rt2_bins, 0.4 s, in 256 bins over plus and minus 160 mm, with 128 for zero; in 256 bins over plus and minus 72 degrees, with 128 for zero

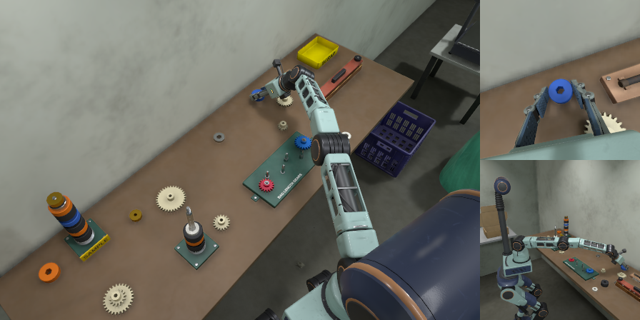R 849 -290 28, 67 13 -73, 18 -98 0, 55. Base. Camera -35 397 1071, 49 -33 -80, -55 -84 1

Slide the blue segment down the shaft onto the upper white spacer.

0 113 146 161 128 128 129 173 128 128 128
